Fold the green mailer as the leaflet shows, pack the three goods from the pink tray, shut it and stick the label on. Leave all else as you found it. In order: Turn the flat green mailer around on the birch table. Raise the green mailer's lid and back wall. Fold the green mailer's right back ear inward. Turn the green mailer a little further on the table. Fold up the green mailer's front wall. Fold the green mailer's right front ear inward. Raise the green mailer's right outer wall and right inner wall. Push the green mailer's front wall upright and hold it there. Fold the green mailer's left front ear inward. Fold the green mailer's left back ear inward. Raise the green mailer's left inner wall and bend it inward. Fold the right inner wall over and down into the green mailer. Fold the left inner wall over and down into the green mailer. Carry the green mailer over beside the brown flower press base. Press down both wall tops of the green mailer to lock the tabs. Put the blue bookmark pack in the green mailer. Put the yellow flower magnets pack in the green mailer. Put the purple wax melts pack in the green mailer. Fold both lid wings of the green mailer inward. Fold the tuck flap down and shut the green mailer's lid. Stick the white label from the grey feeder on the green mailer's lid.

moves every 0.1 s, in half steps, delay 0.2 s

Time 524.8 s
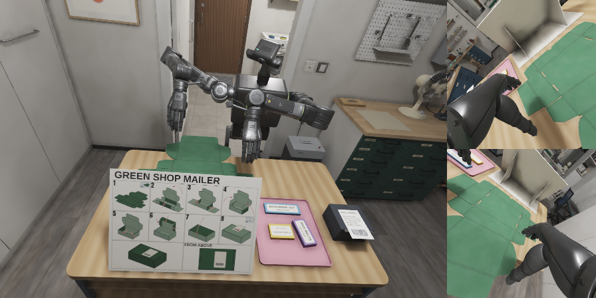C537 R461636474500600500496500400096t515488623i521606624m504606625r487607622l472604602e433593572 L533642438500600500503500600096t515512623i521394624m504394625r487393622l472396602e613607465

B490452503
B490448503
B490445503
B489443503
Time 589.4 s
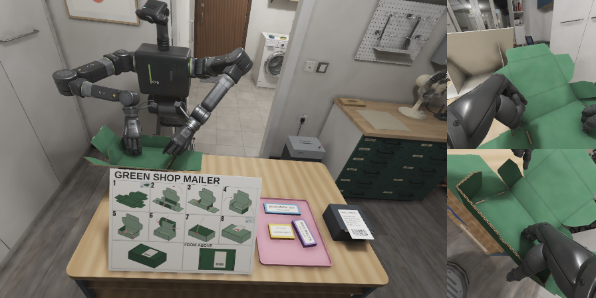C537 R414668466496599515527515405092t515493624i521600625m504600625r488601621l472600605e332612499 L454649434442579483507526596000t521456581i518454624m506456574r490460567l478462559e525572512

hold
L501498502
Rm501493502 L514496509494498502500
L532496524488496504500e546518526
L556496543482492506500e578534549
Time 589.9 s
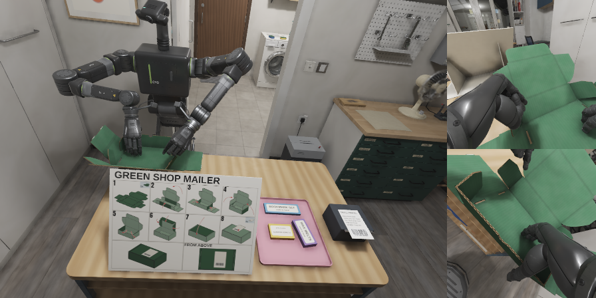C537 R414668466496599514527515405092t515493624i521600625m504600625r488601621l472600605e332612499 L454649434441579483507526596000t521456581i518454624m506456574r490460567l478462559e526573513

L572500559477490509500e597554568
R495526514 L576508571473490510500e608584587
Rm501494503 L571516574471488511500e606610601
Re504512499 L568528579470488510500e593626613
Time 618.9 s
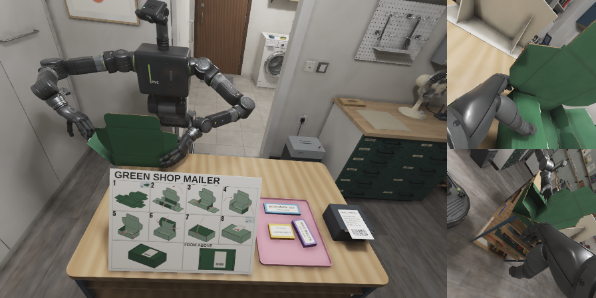C537 R355655459500597477600500499070t515504624i521589625m504589625r488590621l473588610e296612535 L449656443407534485478482596096t515509622i521400625m504394626r487393622l472396602e543637530

Lt497499500i500502501
hold
Li500503501
hold
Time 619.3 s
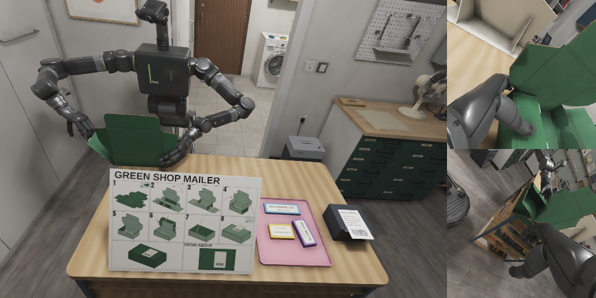C537 R355655459500597477600500499070t515504624i521589625m504589625r488590621l473588610e296612535 L449656443407534485478482596096t515509622i520401626m504394626r487393622l472396602e543637530

hold
hold
R513492501500498500500 Li501500500
R528486497500496500500e509492481
R549476492500494500500 Li501499499
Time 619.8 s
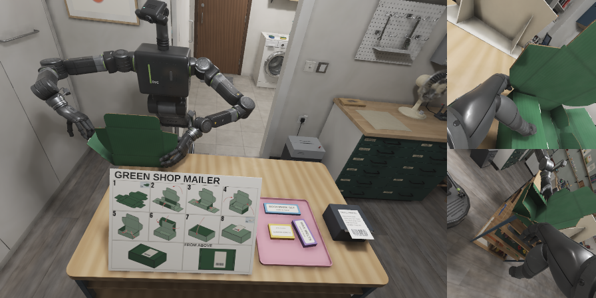C537 R355655459500597477600500499070t515504624i521589625m504589625r488590621l473588610e297612535 L449656443407534485478482596096t515509622i520402626m504394626r487393622l472396602e543637530

R562470490500492500500
R571464493
R573460499500496500500 Li500501501
R574462503 Li499503501
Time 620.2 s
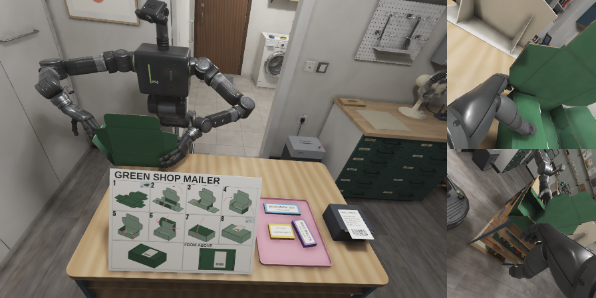C537 R365650457501597478600500504070t515504624i521589625m504589625r488590621l473588610e301610527 L448656443407534485478482596096t515509622i521401626m504394626r487393622l472396602e543637530

R578466505
R578476505m500504500e527486463 Li500501500
R580488504t500503500i500498500m500501500r500498500l499502499
R573504501l499503499
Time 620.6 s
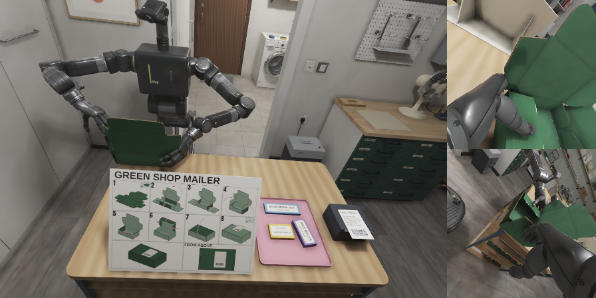C537 R380643457502598478600499505069t515504624i521589625m504586625r488590621l473588610e306608520 L449656443407534485478482596095t515509622i520404626m504394626r487393622l472396602e543637531

R562518500t500503500i500496501m499498500r500497500l499501500 Li500499500
R554528500t500504500i500496500m499501500r500496500l499500499
R547534500t500510500i500493500m499501500r500495500l500497499
R537542500t501520498i500489499m499498499 Lt499499500i500502500
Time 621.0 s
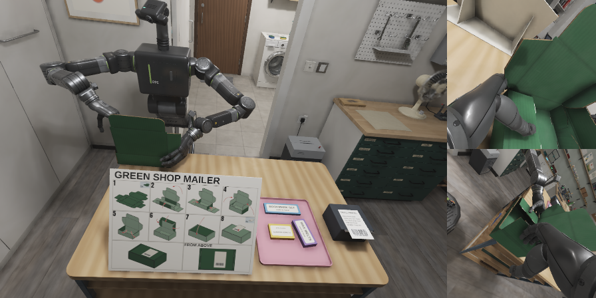C537 R394645457501598478600500505061t515507624i521586625m505579625r488587621l473587610e312609513 L449656443407534485478482596096t514508622i521401626m504394626r487393622l472396602e543637531

R526548501t501523497i500490499m500495499r500495500l500496500 Li500502500
R514552502t501520497i500493500m500494500
R504548502t499492501i500505501m500500501r500496500l500496500e502512499 Lt499500500
R497544502i500509502m500502501e500512503
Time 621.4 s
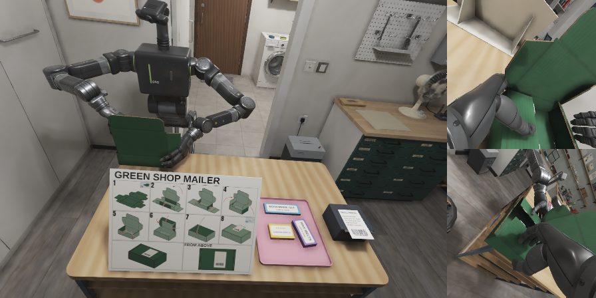C537 R401653457502597478600499505032t516527622i521571624m504576624r488581621l473583609e315613510 L449656443407534485478482596095t515508622i521402626m504394626r487393622l472396602e543637531

R494540502t499487502m500501500r500496500l500497500e498514504 Li500501500
R491534501i500504501m500499500
R490532503t500502500i500502500m500500501l500497500 Li500502501
R487526502t500505501i501500500m500500501r500495500l500495500
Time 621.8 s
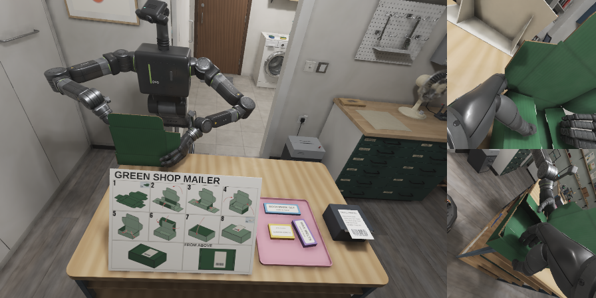C537 R402660457502597478600499505045t515518624i521579626m504577625r488577621l473579609e316615511 L449656443407534485478482596096t516509622i521403626m504394626r487393622l472396602e543638530

R488522501t500504500i500499499 Li500502501
R488516501500498503500t500504500i500500499r500495500l500495500
R491512501500496503500t500504500i499500500r500495500l500495500
R493510500500496500500i500501500r500501500l500495500
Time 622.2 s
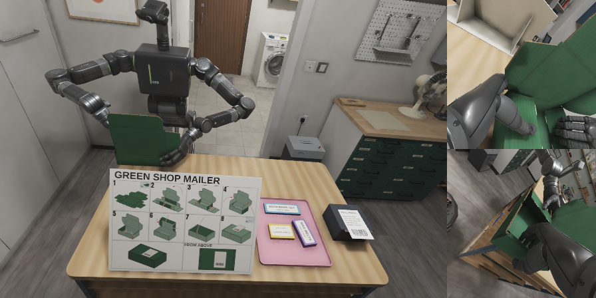C537 R400665457502597478600499505042t515522624i521580625m504578626r488573621l472574609e315617511 L449656443407534485478482596095t516509622i521404627m504394626r487393622l472396602e543637530

R496510501500496500500t500503500l500495500 Li500499500
R494508499500494500500t500504500l500495500
R496506501t500504500l500495500 Li500498499
R494504502500496500500t500504500l500495500 Li500497499
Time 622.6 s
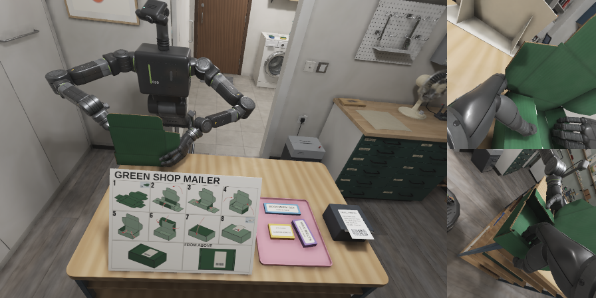C537 R400667457502597477600500508039t515526624i521581625m504577626r488573621l472568609e315618512 L449656443407534485478482596095t516509622i521404627m504394626r487393622l472396602e543637530

R494502502500494500500t500504500l500495500
R491502501500494500500t500504500l501500500 Li500499500
R493502500500494500500 Li500498499
R493502500501496502500t500504500l501502500 Li500495499
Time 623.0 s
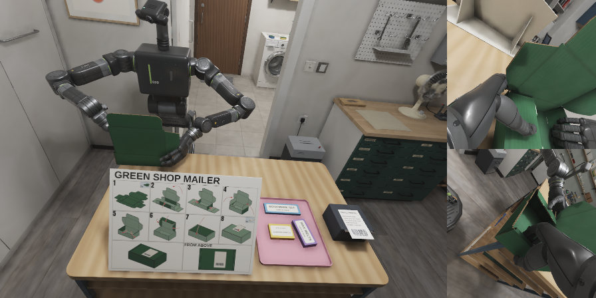C537 R399668457503597477599499512034t515530624i521581625m504577626r488574621l472563609e315619512 L449656443407534485478482596096t516509622i521401626m504394626r487393622l472396602e543637530

R494500502501496502500t500504500 Lt497499500i500494498
R496500501500496500500 Li500495499
R496500501t499504500
Rt499504500
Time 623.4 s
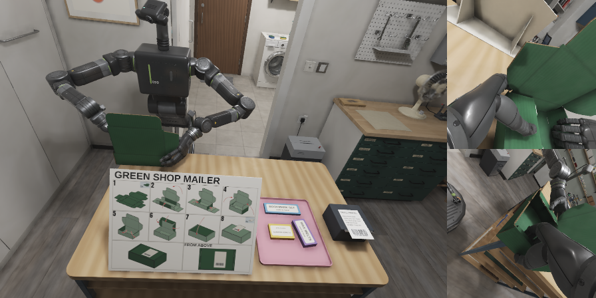C537 R398668457504597478599500516030t516535625i521581625m504578626r488574621l473565609e315619512 L449656443407534485478482596096t516509622i521396625m504394626r487393622l472396602e543637530

L504496502499498498500i500498499
L518486501500496493500
Rt501511496i500493500m500495499r500499500l500510500 L534476502502494486500
Rt503523489i500486499m500492498r500497500 L547468503506496478500
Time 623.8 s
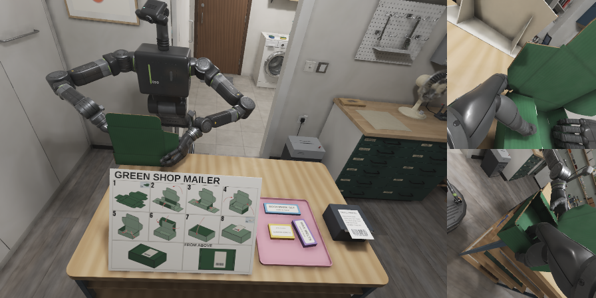C537 R397668457504597478599500517027t515538625i521581625m504578626r488574621l473565609e315619512 L449656443408535484477482596096t516509622i521396625m504394626r487393622l472396602e543637531

Rt505532483i500481497m500489497r500496499 L552468504510498473500
Rt504528484m500490497 L554474503511504467500
Rt503527486i499482497m500489497r500496499l500499500 L550482501511510467500t500490503i500501500m500502499r500503500l500502501
Rt503521489i499486497m500492498l500499500 L546488501509516469500t501488502i500506500m500508499r500509500l500506503
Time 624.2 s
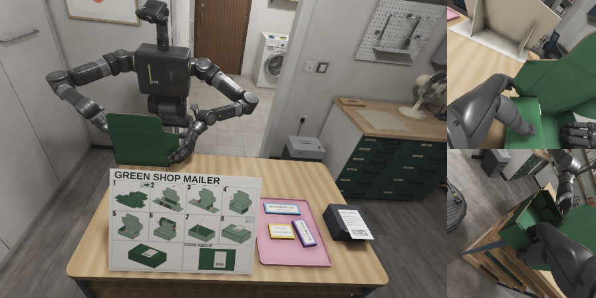C537 R397668457504597478599500516016t516544622i521577625m504574625r488571621l473575609e315619512 L459650444415550484471481594096t514508622i521398625m504394626r487393622l472396602e548627532

Rt502513494i499491499m500495499 L541492502505520469500t501490502i500509500m500511500r500512500l500508504
Rt503512495i500492499m500496499 L537498503496524474500t501496500m500513500r500511500
L531506502489528481500t500498499m500506500r500505500l500505502
L530512503485532483500t500498500i501503500m500505500r500505500l500505502
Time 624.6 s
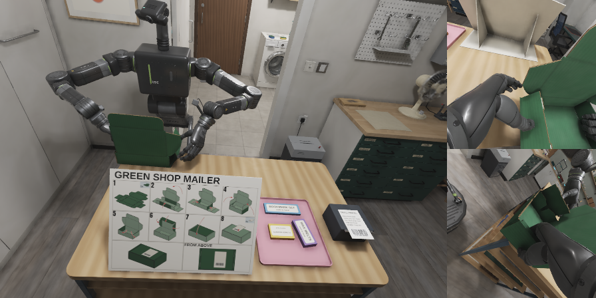C537 R397668457504597478599499516007t515549621i521572624m504570624r488568620l473574609e315619512 L469649444427568497479482596078t515498625i520406626m504403625r487403622l472402606e550620531

Rt503513494i499492498m500496499 L529512506483532483500t500497500i500502500m500501500r500504500
Ri499491498m500495499 L528508512481532484500t501487500i500508500m500505500
Rt502513494 L526504516482532486500t500499500i500499500m500501500
L526502518484532485500t500503500i500500499m500501500e508490511
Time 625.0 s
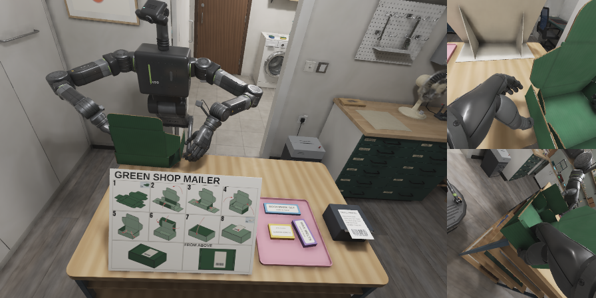C537 R397668457504597478599500516007t515549621i521572625m504570624r488568620l473574609e315619512 L476652445436577504499494600071t515495624i521410626m504409625r487409622l472408608e551620534

L523500521483532483500i500498500
L521496522483532483500
L518496524484534485500
L517494523484534485500
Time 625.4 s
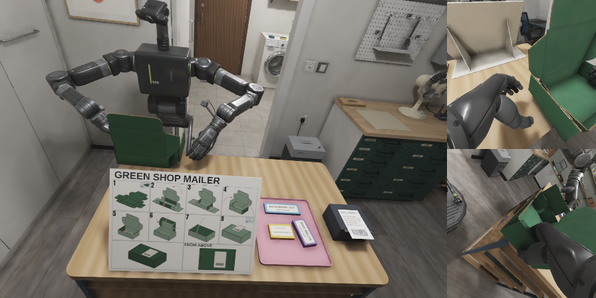C537 R397668457504597478599500516007t515548621i521572624m504569624r488568620l473574609e315619512 L482653449447584508522505597070t515495625i521411625m504411625r487410622l472408608e553619537

L517496523484532485500
L514494522484532485500
L509494523483532483500
L507492522483532483500
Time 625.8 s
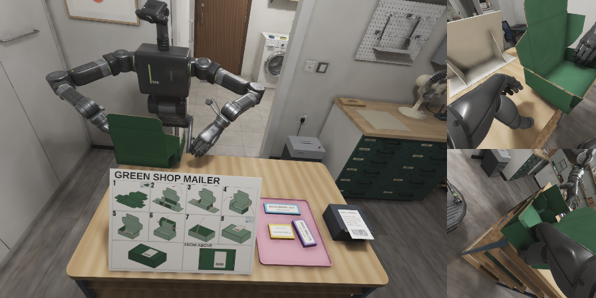C537 R397668457504597478599500516007t515548621i520572624m504569624r488568620l473574609e315619512 L486653453458590509545512589070t515496625i521411626m504411625r487410622l472408608e554618539

L505492521484532485500
L503492520484534485500
Rt503512495i500491498 L500494520484532485500
L497492520484532485500
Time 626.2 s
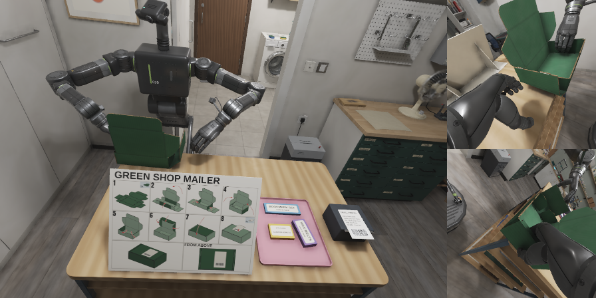C537 R397668457504597478599500516007t515548621i520572624m504569624r488568620l473574609e315619512 L488652457471595506565515574070t515496625i521411626m504411625r487410622l472408608e555618539

L496492518484532485500
Rt502513494i500490498 L493492515484532485500
Rm501495499 L491492514484532485500
L489490513484534485500
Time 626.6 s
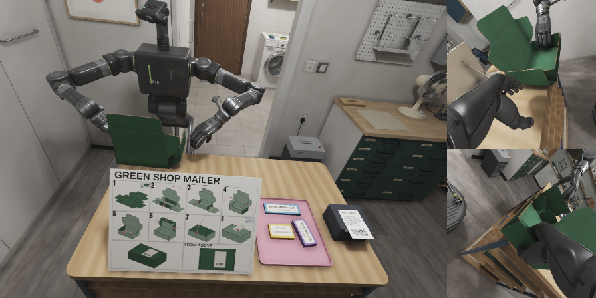C537 R397668457504597478599500516007t515549622i521571624m504569624r488568620l473574609e315619512 L488651461483598500582515555070t515496625i521411626m504411625r487410622l472408608e554618539

Rt502513495 L487490512484534485500
Ri499490498 L485490506484532485500e493492483
L482490503482532486500
L482488499484530485500
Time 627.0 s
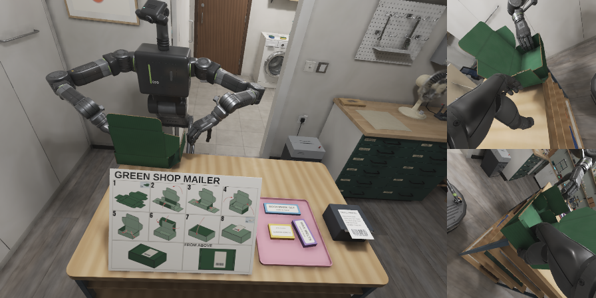C537 R397668457504597478599500516006t515549622i521571624m504568624r488568620l473574609e315619512 L486650463493599491594510532070t515496625i521411626m504411625r487410622l472408608e553617536

R500498503 L480490497485530486500
L482492496487524489500
L488494497491516491500
Ri500490497m500495498 L493494500496508495500
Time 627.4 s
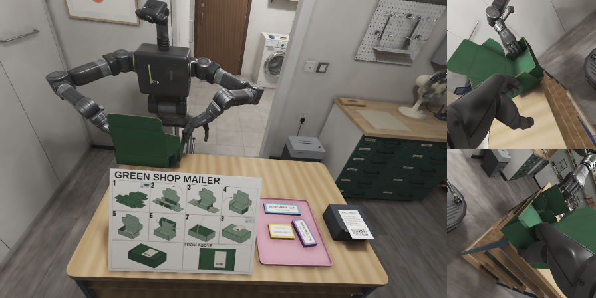C537 R397668457504597478599500516005t515549622i520570625m505568624r488568620l473574609e315619512 L483648461500598480599502510070t515496625i521411626m504411625r487410622l472408608e550617531

hold
hold
hold
hold
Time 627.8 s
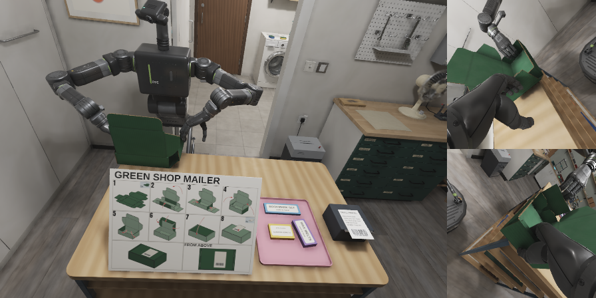C537 R397668457504597478599500516005t515549622i521570624m504568624r488568620l473574609e315619512 L482647461501598478600500505070t515496625i521411626m504411625r487410622l472408608e550617530

L488492501499504498500
L476482500499506498500
L454474501498506501500
L440474502498504501500
L428482503500504500500
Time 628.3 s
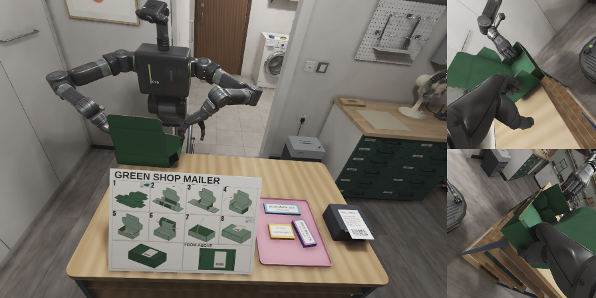C537 R397668457504597478599500516005t515549622i521570624m504568624r488568620l473574609e315619512 L477645461501597477600500502070t515496625i521411626m504411625r487410622l472408608e547616526

L427494501t500498500i500501500m500502500r500502500l501502501
L434510498t500496500m500501500
L443520497t500487500i500505500m500504500r500505500l500505501e473506473
L453530497t501476498i500511500m500507500e477508479
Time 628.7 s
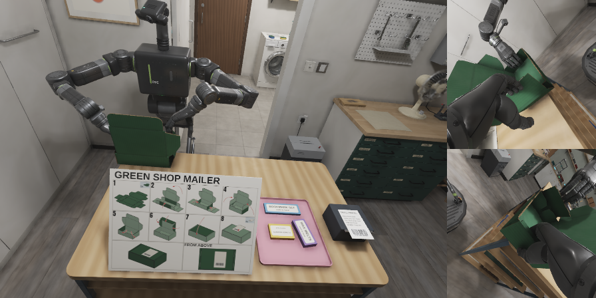C537 R397668457504597478599500516005t515549622i521570624m504568624r488568620l473574609e315619512 L462644460501597478600499500067t515494624i521412626m504412625r487412622l472409609e540617518

L460536497t501474496i500513499m500509499r500505500l500505500
L470542500t502475495i500515498m500511499
L478542501t499512501i500499500m500503500r500505500l500504500
L490542503i500494501
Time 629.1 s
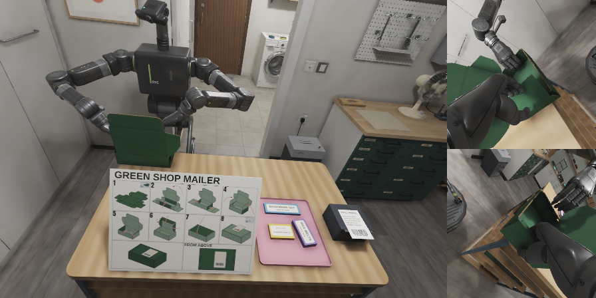C537 R397668457504597478599500516005t515549622i521570624m504568624r488568620l473574609e315619512 L454651459500597478600500500029t516467621i521426625m504421624r487417622l473415609e536619514

L497538502t499517503i500493501m500500501r500505500l500505500
Rt503512495i500489497m500495499 L504550502t499516503i501494501m500501501r500503500l500503500
Rt504515493i500487497m500494499r500499500l500499500 L509560499i501497500m500503500r500503500l500503500
R502502496t504518491i500486496m500493498 L502502496500500500500t501517504i501497501
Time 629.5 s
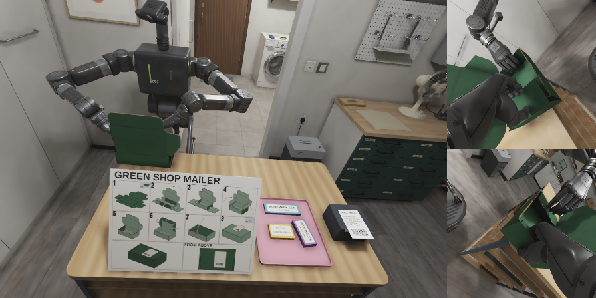C537 R397668458504597477599500516005t515549622i521570624m504568624r488568620l473574609e315619512 L451654460500597476600500500035t514473622i520424625m504423625r487422622l472420609e535621514

L502502493t503519504m500501500
R501500494t504519491i499486496r500499500l500499500
Lt501500500i500501500
Rr500499500l500499500 Lt500494500
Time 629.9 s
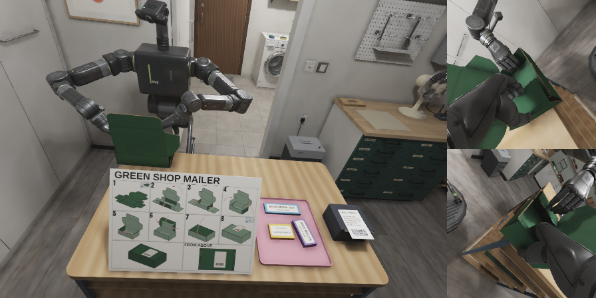C537 R397669456504597478599500516004t515549622i521569624m504567624r488567620l472573609e315619512 L451654459500597476600500500053t515490625i521421626m504424625r488423622l472421609e535622514

Rt503516492i500487496m500494498l500499500 Lt500500499i500495499m500493500r500493500l500493500
Rt503512495i500489497m500495499 Lt500508499i501488499m500487500r500488500l501490500
Rl500499500 L504500502t500512499i501485499m500487500r500487500l501490500
Rl500499500 L508498504t500508500i501486499
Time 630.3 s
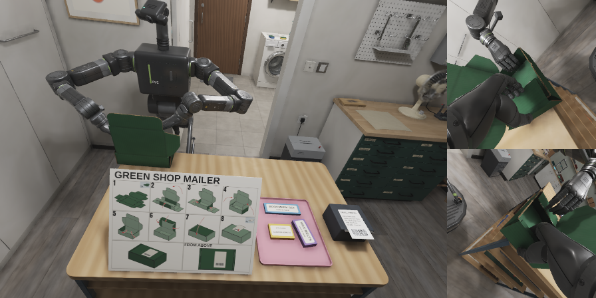C537 R397669457504597478599500516004t515549623i521569624m504567625r488566620l472572609e315619512 L451654459500597476600500501058t515490625i521417625m504418626r487417622l472415610e535622514

L509496506502500499500t500503500l500496499
L510496507t500499500i500497500
Rt502514494l500499500 L511498505t500498500i499501501m500501500r500501500l499498499
L511502505501498502500t500497500i499505501
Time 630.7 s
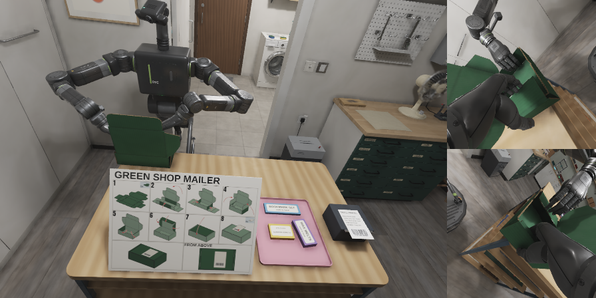C537 R397669457504597478599500516005t516549623i521569624m504567625r488566620l472571609e315619512 L453654460500597476600500501076t515498624i522403624m504410625r487409622l473409608e536621515

L507508502t500490500i500510501m500503499r500505500l500504501
Rl500498500 L502514503t501480500i500515501m500506500
L500520503t502470496i500521500m500509499
Rt503516493i499486496m500493498r500499500 L498524501500500497500t502471495i500522500m500508499
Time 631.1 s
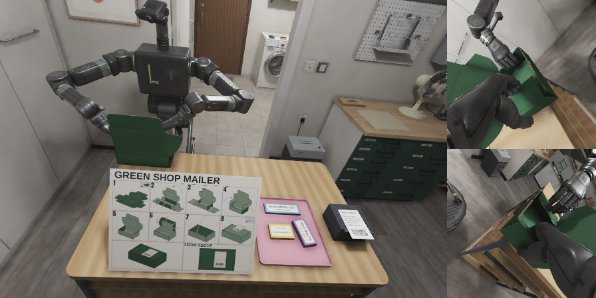C537 R397668457504597478599500516004t515549623i521570624m504568625r488566620l472570609e315619512 L454655460499597477600501501064t515488625i521406625m504412625r487413622l472411609e537622516

Rt503519491i499484495m500492497r500498500l501498500 L498524501t501483497i500517500m500505500
Rt504522489i499483495m500491497l501497500 L496524501t502475493i500525498m500513499r500506500l500506500
Rt504520490m500492497r500497500 L496520501t503474493r500507500l500507500
Rt503513494i500488497m500494498r500498500l500499500 L494516502t503477493i500519497
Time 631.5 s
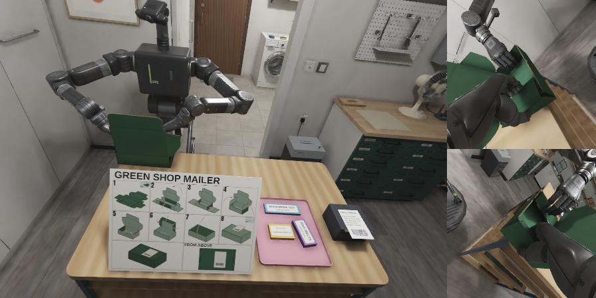C537 R397669457504597478599500516004t515550623i521569624m504567625r488566621l473568609e315619512 L454659460500597477600500502045t515476623i521416626m504418624r487415622l473413609e537624516

Rt503517492i500488496r500498500l500501500 L492514503t502483495i500512498m500508499r500504500l500503500
Rt503522489i500487496r500498500 L492518503t501494499i500502500m500501500r500499500l500499500
Rt504526486i499486495m500495498r500497500 L495518504t500509503i500496501m500498502r500502500l500501500
Rr500499500 L497520502m500501502r500505500l500504500
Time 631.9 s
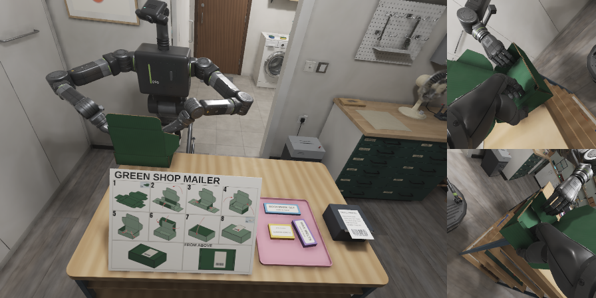C537 R397669457504597478599500516004t516548624i521567624m504566625r488564621l473567609e315619512 L454662460500597477600500502025t514470622i521431624m504430623r488422622l473419609e536625517

Rt503526487i499485495m500494498r500498500l500499500 L501518502500502500500i500497501
Rt503524488r500498499 L506514501500504500500i500499500m500501500r500506500l500505500
Rm501493497 L507510502500504500500t501492499i500503500r500506500l500506500
Rt502518492i500487496m501494498 L504508502500504500500
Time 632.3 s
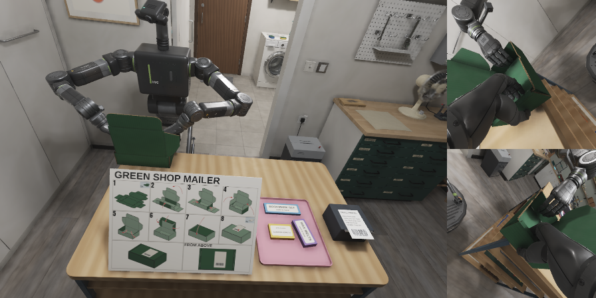C537 R397669457504597478599500516004t515549623i520568624m503567625r487565621l473567609e315619512 L453665460500597477600500500036t514478624i521425625m504429625r488427622l472423609e536627517

Rt502514494i500489497m501495499l500501500 L503506500500504500500m500501500l500504500
L503506500500504500500t501494499i500504500m500503500r500502500l500503500
Rt502515493 L503504500500506500500t500494498i500505499
L504504502500506500500t500493498i500505499m500504499l500502500
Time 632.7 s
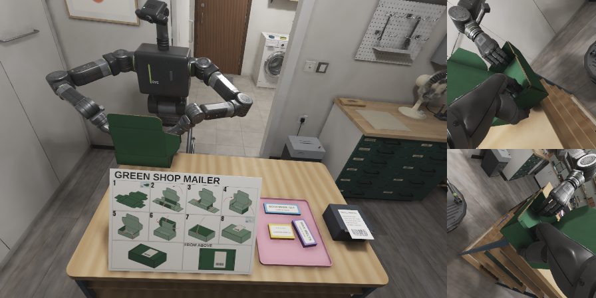C537 R397669457504597478599500516004t515548623i521569624m504567625r487564621l473567609e315619512 L454667460499597477600500497030t515473624i521427625m504429625r488431622l472429609e536628517

Rt501516493m500495498r501497499l500499500 L504502502499506498500t500492498i500505499r500502500l500502500
L504502502499506498500i500505499m500503499
L504500502500506500500t501492498i500505499
L504500502t501492498i500506499m500503499
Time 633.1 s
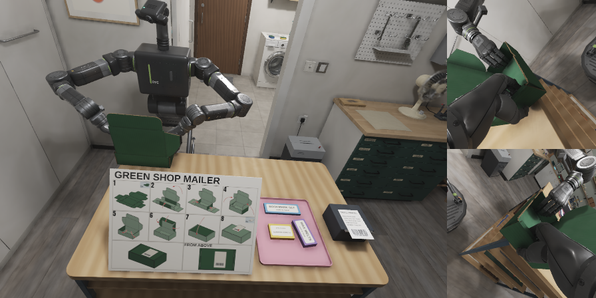C537 R397669457504597478599500516004t515548623i521568624m504566625r488564621l473567609e315619512 L455668460499597477600500493022t515468623i521430625m504432624r488434622l472431609e536628518

L504500502500504500500t501492498i500506499m500503499
L504500502500506500500t500492498i500508498m500504499l500501500
L504502502t500491498i500509498r500501500
Lt500490497i500510498m501505499
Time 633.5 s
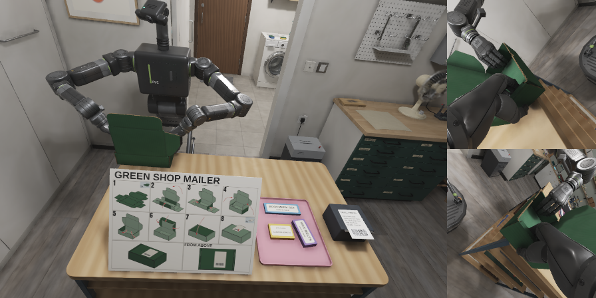C537 R397669457504597478599500517004t515549623i521569624m504567625r488564621l473566609e315619512 L456668460497597477599500490020t515466622i521430625m504433624r488434622l472432609e536628518

Rt502519491i500487496m500494498 Lt500489497i500511498l500501500
Rt502522489i500485495r500496499 Lt501488497m501506499r500501500
Rm500493497 Lt501486496i500512497l500501500
Rt501515493i500489497m500495498r500497499 Lt501485495i500513497m500507498r500502500l500502500
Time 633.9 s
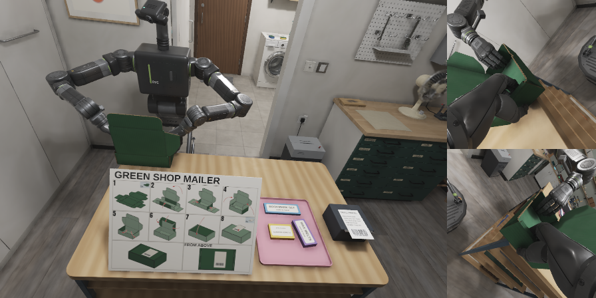C537 R397669457504597478599500517004t515549623i521569624m504567625r488564621l473566609e315619512 L456668460497597477599501489018t515465623i521431625m504434624r488435622l472433609e536628518

Lt501483494i500514496
Lt501482493i500515496m500508497
hold
Lt501481493i499515496r500501500l501501500
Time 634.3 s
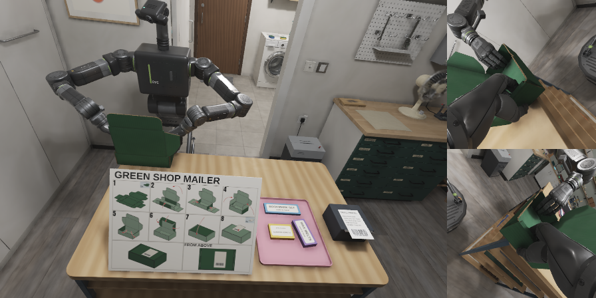C537 R397669457504597478599500517004t515548623i521569624m504567625r488564621l473566609e315619512 L456668460497597477599500489015t516464623i521433625m504435624r488437622l472435609e536628518

Lt501480492m500507498
Lt501479492i499514496r500501500
Lt502478491i500514495m500507498r500502500l500502500
Rt501518492i499488496r500497499 Lt503478491i500514495m500507498
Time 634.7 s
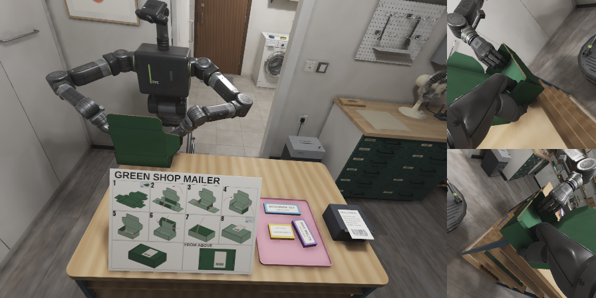C537 R397669457504597478599500516004t515548623i521568624m504566625r488564621l473566609e315619512 L456668460497597478599500489009t515461622i520437624m504439624r488438622l473436609e537628518

Rt501520491r500497499 Lt503479490i500513495r500503500l500503500
Rt502525488i499485495m500494498r500496499 L497498502t503478490i499514495
R504492502t503527487 L497494502t503477489i499515495m501506498e500492497
R504486502 L497488502r500501500l500501500
R505474496m501494498 L498476497t503476489i500516494m501507497r500501500l500501500
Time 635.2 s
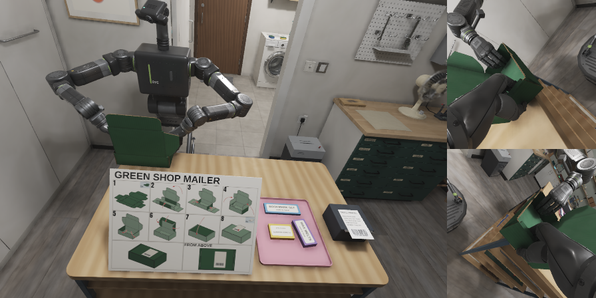C537 R397669457504597478599500516004t515548624i521568624m504566625r487564621l473566609e315619512 L457668460498597478599500489004t515459622i520440624m504441623r488441622l473439609e537628518

R505468489 L497468490m500508497r500502500
R506468471 L499466471
R507472455 L500468453498498501500
R509474444500498500500 L503472443r500505498l500501500
